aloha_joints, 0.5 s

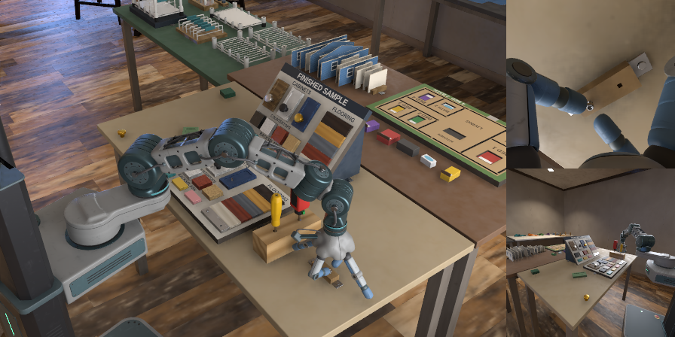R joints 17 48 60 60 0 60 -61, 441 -508 16, 0 0 -100, 100 -5 0, 18, tips 0 -18 128, 124 0 138, 0 18 127, -124 0 138. Torso joints 575. Base. Camera -488 -1103 1137, 59 56 -58, 68 -73 -1
[0.291, 0.832, 1.040, 1.048, -0.005, 1.054, -1.068, 0.11, 0.000, -0.018, 0.128, 0.124, 0.000, 0.138, 0.000, 0.018, 0.127, -0.124, 0.000, 0.138, 0.575, 0.000, 0.000, 0.000]

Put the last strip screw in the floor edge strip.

[0.288, 0.837, 1.048, 1.055, -0.004, 1.038, -1.070, 0.05, 0.000, -0.013, 0.128, 0.125, 0.000, 0.138, 0.000, 0.013, 0.127, -0.124, 0.000, 0.138, 0.575, 0.000, 0.000, 0.000]
